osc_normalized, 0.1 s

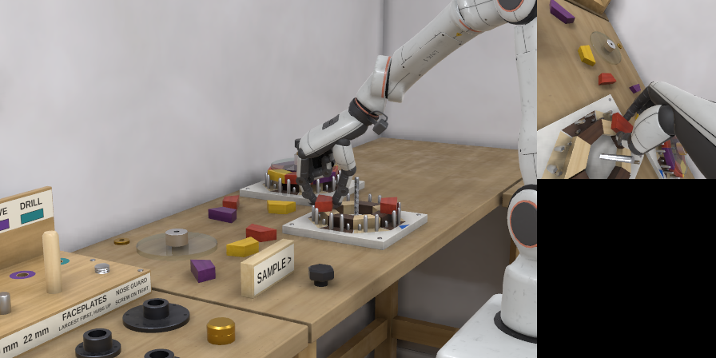R 584 -219 67, 9 -23 -97, 92 38 -1, 14, tips 21 43 176, 22 93 178, 9 64 89, -14 61 80, -31 59 72. Base. Camera -227 1308 503, 52 -83 -22, -85 -53 -1

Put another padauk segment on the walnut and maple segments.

[0.000, 0.000, 0.000, 0.000, 0.000, 0.000, 1.00, -0.006, -0.038, 0.010, -0.006, 0.040, 0.011, 0.000, 0.000, 0.000, 0.000, 0.000, 0.000, 0.000, 0.000, 0.000, 0.000, 0.000, 0.000]
